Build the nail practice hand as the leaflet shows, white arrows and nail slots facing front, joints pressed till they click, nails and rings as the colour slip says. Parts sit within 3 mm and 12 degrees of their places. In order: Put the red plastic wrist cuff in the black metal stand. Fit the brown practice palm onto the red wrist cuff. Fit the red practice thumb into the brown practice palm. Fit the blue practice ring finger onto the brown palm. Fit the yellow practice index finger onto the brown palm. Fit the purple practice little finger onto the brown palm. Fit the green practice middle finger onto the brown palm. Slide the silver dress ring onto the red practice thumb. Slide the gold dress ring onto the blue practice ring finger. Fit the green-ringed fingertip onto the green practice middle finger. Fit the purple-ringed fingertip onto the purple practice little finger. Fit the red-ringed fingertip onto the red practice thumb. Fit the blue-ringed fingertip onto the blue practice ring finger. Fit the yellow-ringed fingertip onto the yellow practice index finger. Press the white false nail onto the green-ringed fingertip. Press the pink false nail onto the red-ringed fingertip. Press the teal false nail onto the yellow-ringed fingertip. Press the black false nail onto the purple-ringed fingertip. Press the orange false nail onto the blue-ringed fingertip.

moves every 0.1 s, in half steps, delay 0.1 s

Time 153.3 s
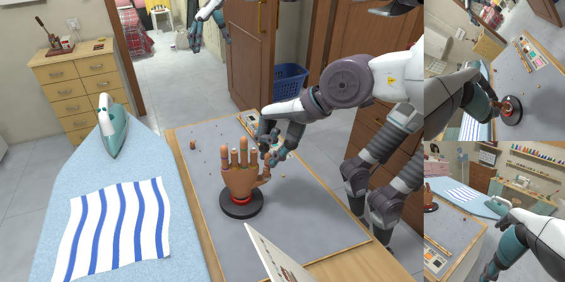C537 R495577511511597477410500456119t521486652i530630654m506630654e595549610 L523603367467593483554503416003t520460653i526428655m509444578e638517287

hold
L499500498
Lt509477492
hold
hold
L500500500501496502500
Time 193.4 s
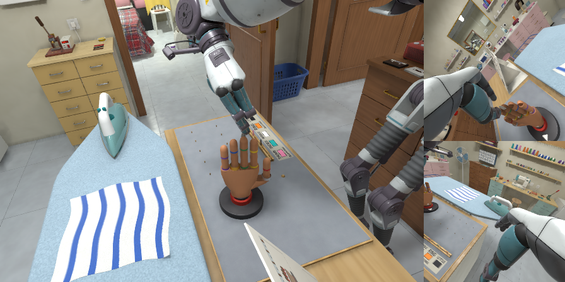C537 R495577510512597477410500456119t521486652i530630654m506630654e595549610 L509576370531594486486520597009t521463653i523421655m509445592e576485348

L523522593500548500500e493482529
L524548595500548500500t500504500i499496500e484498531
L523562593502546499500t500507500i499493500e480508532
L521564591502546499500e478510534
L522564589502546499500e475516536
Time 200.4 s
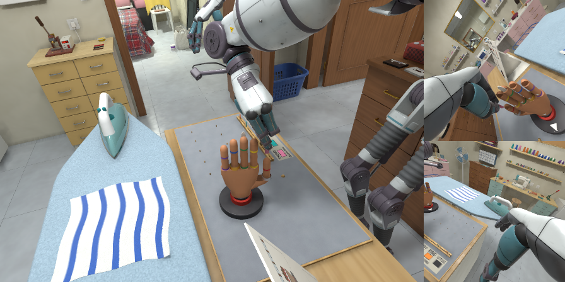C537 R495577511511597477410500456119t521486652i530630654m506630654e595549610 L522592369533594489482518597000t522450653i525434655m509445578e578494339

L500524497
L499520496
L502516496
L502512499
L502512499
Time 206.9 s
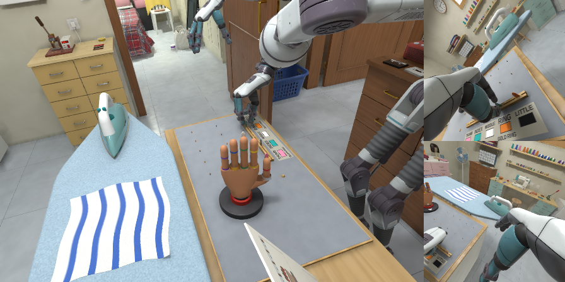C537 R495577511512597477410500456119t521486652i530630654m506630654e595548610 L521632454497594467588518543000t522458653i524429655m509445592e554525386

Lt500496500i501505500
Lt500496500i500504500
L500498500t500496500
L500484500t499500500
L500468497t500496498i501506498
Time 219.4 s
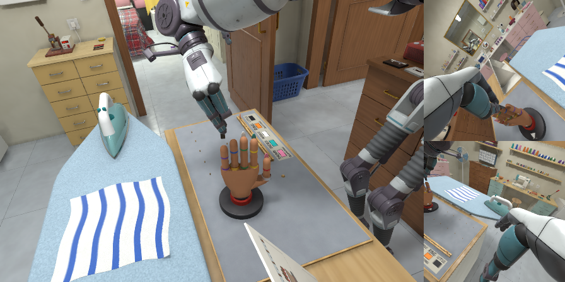C537 R495577510512597477410500456119t521486652i530630654m506630654e595548610 L497580370532594489482517597000t521452653i526436655m509445579e570494353

hold
hold
L503504495501498502500
L504506489503494503500
L504514489503496503500
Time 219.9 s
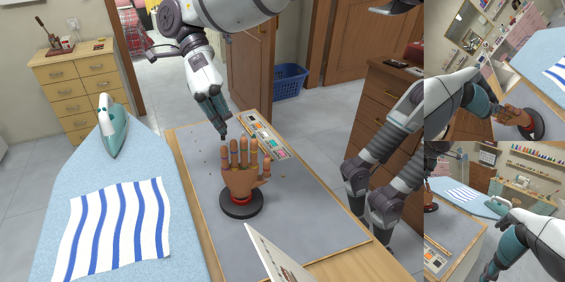C537 R495577511512597477410500456119t521486652i530630654m506630654e595548610 L498580369531595490481517597000t521452653i526436655m509445579e571494351

L502522496
L502522499t503488496m500499499
L499516498
L499512498
L500512497
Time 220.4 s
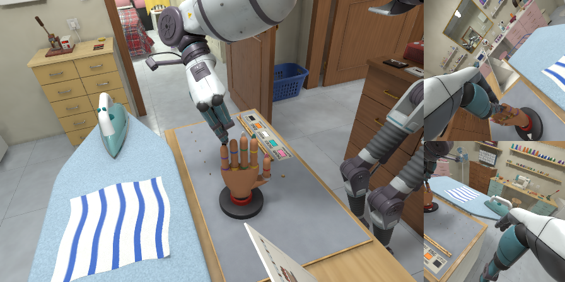C537 R495577511512597477410500456119t521486652i530630654m506630654e595548610 L498585368530595490480516597000t522452653i526436655m509444578e570496350

L500512497
L500512500
hold
hold
L500500500
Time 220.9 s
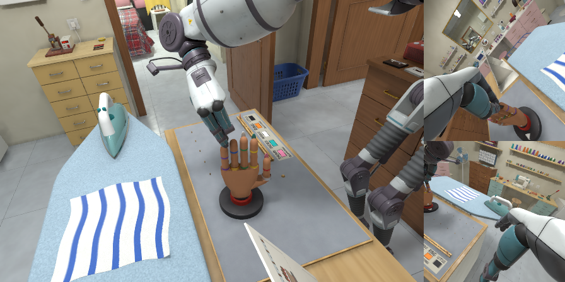C537 R495577511512597477410500456119t521486652i530630654m506630654e595548610 L498587368530595490480516597000t522452653i526436655m509444578e570498350

hold
Lt503491497i501508497
Lt501497499i500503499
Lt500501500i500499500
hold
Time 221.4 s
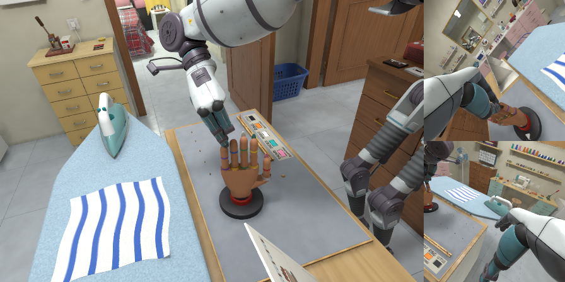C537 R495577511512597477410500456119t521486652i530630654m506630654e595548610 L498587368530595490480516597000t521453653i525435655m509444578e570498350

Lt500501500
Lt500501500i500499500
Lt500503500i499498500
Lt500507500i499491500m500501504
Lt500510500i498488500m500502509
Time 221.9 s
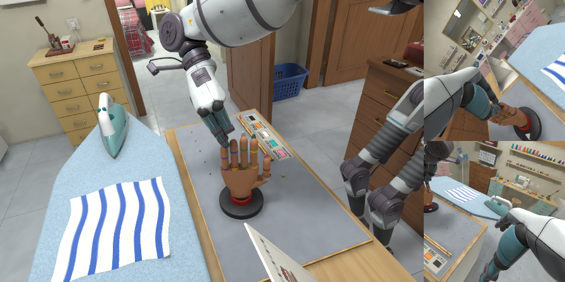C537 R495577511512597477410500456119t521486652i530630654m506630654e595548610 L498587368530595490480516597000t521457653i525432655m509444579e570498350

Lm500502509
Lt500503500m500501508
Lm499500506
L500496500t500498500m500500503
L500478500m500499502
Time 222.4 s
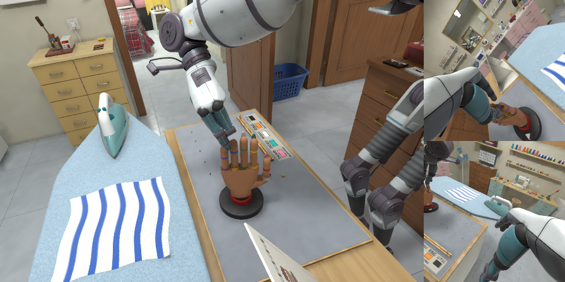C537 R495577511512597477410500456119t521486652i530630654m506630654e595548610 L498587368530595490480516597009t521463653i523422655m509446591e570498350

L501460504e508474504
L507454533500512500500m500500501e509460514
L512466565500524500500
L517494592500532500500
L517522602499536498500t500501500i500499499
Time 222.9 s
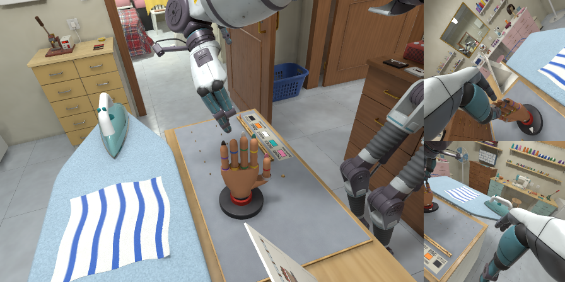C537 R496576510512597477410500456119t521486652i530630654m506630654e595548610 L500579379528595486494516598008t521462653i523421655m509446593e571490354

L520542606499538498500t500505500i499495499e480498545
L519546604500538500500t500507500i499493500e480498548
L517542602500538500500e480502548
L520544603502538499500e478508549
L522546601502538499500e478512549
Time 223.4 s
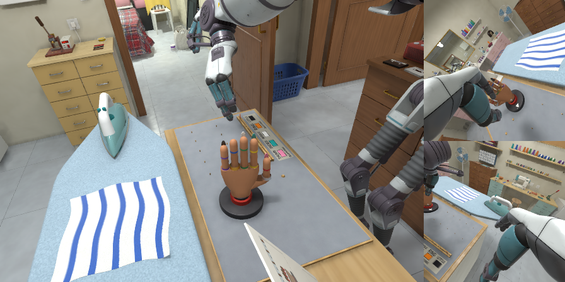C537 R495577510512597477410500456119t521486652i530630654m506630654e595548610 L505590405523594476527517595018t521469653i523415655m509446593e566491366

L519544601500538500500e480512551
L519546601500536500500e479514556
L520548603500536500500e478516565
L520546603500538500500e480518563
L520544603501538502500e481524555
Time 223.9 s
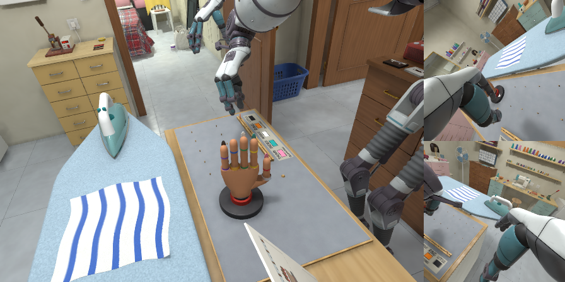C537 R495576511512597477410500456119t521486652i530630654m506630654e595549610 L511603433513594468560518578018t521469653i523415655m509446593e561495382

L522544601501538502500e478554539
Re501504502 L521548600500538500500e473594520
L519548598500538500500e472614510
L521550597501536502500e476622512
L518546594501536502500e483620514
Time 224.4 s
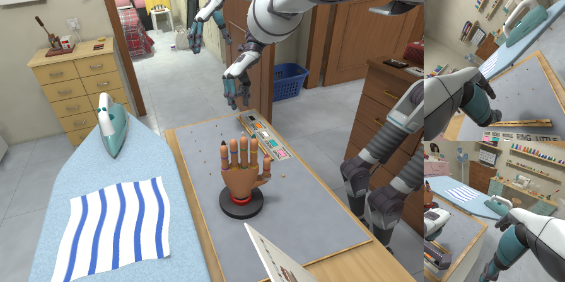C537 R495577510512597477410500456119t521486652i530630654m506630654e595549610 L516614457503594466580518557018t521469653i523415655m509446593e554516389

L518550584501532502500e490622516
L512552555501522502500e496610508
L505548525501510502500e502586499
L500532503e502554493
hold
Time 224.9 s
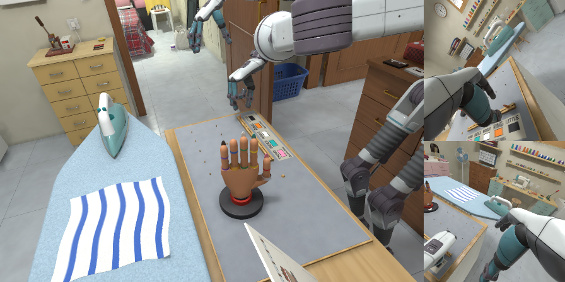C537 R495577511512597477410500456119t521486652i530630654m506630654e595549610 L518625469498594466589518543018t521469653i523415655m509446593e553540391

L499500498
hold
L500504500
L494514499e502526496
L490526500e506552492
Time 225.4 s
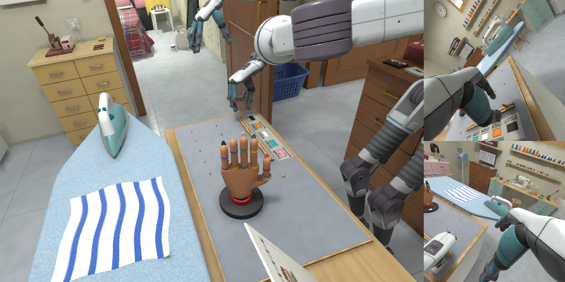C537 R496576511511597477410500456119t521486652i530630654m506630654e595548610 L518626469497594466589518543018t521469653i523415655m509446593e553542391

L492534499e509568490
L496530498e509564490
L502522499e506544492
hold
hold
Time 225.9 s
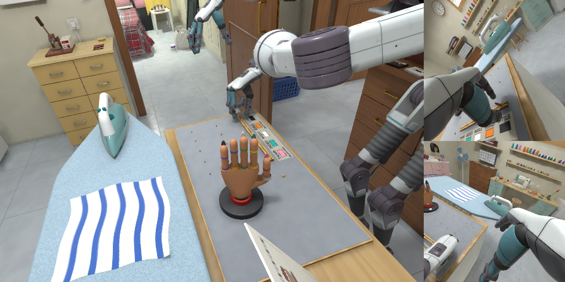C537 R495576510511597477410500456119t521486652i530630654m506630654e595549610 L517632469498594466589518543018t521469653i523415655m509446593e555555389

Lt500498500i500502500
Lt500495500i500505500
Li500506500
Lt500496500i501506500
Lt500496500i501506500
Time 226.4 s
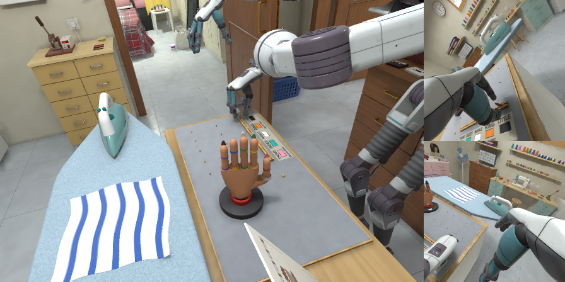C537 R495577511512597477410500456119t521486652i530630654m506630654e595549610 L517632469497594466589518543010t521464653i523421655m509446592e555554389

Li501506500
Lt500496500i500506500
Lt500496500i500506500
Lt500496500i501506500
Lt500496500i501506500
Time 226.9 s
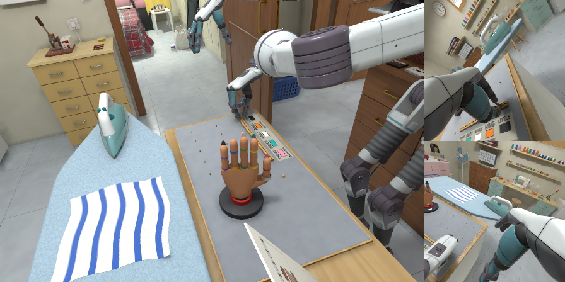C537 R495577511512597477410500456119t521486652i530630654m506630654e595549610 L517632469497594466589518543000t521459653i524430655m509446592e555554389

Lt500496500i501506500
Lt500496500
L500498500t500496500
L500486500t500496500i500501500
L499468498t500499499i500503499e498478494
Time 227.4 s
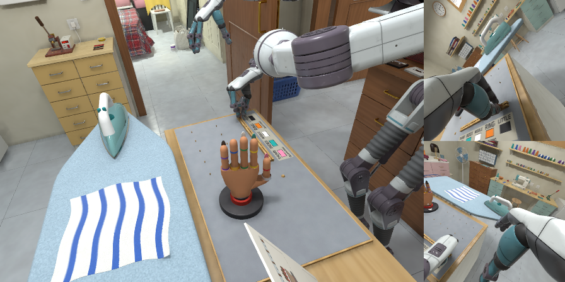C537 R495577511512597477410500456119t521486652i530630654m506630654e595549610 L517631469497594466589518543000t522454653i525434655m509446592e555554389

L498446488501494502500t500495498i501508497m500500498e494442492
L497434471500488500500t501491497i502511496m500501496e491408489
L491432442500476500500t501487496e493386482
L488440416500466497500m500500496e500380472
L484442399500460497500m500500496e509374467
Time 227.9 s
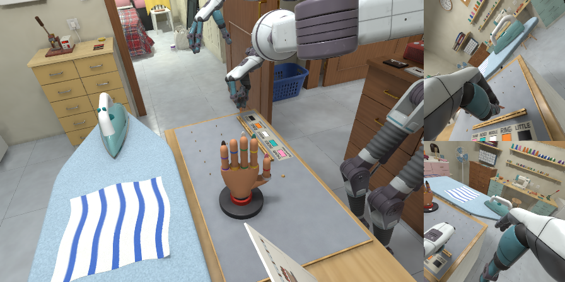C537 R495577511512597477410500456119t521486652i530630654m506630654e595549610 L515616459501594466581519556000t521455653i526440654m509447588e554532385

L484444393500458497500t502487496m500500496e514378470
L484444393499458498500m500500496e520388468
L486448395499458498500e523404468
L484444396499458498500m500500496e525426455
L484446393499458498500e523454450
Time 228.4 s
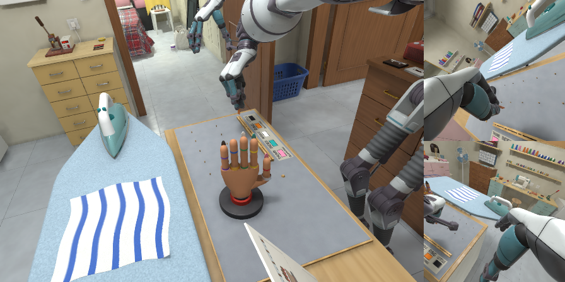C537 R495576511511597477410500456119t521486652i530630654m506630654e595548610 L512602432513594469556518581000t521455653i526440654m509446582e559506375

L484448393499458498500e525450455
L483446392499456498500m500498498e528448456
L484446393500458500500e528464449
L487450394500458497500e523476447
Re501494502 L486446392499458498500e530456464
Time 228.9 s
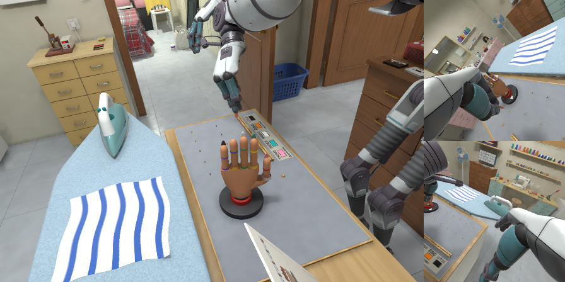C537 R495576511511597477410500456119t521486652i530630654m506630654e595548610 L508589406524594477523517596000t521455653i526440654m509444579e565496362

L484448393499458498500e528442484
Re500508500 L486450395499460498500t503487496i501505498e530446486
L484442396500460500500e525464477
L487448397500460500500e522486466
L488460401499462498500
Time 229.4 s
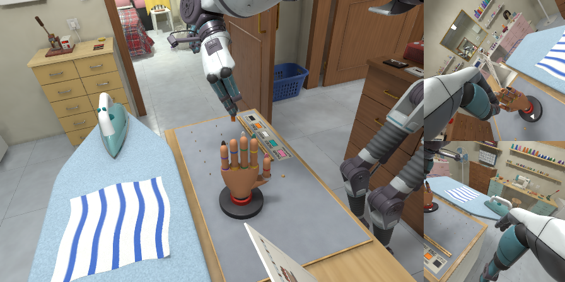C537 R495576511511597477410500456119t521486652i530630654m506630654e595549610 L504575380531594488487517598000t521455653i526439654m509444579e573486355

L491490430497474500500
L495518463497486500500
L498524491
hold
hold
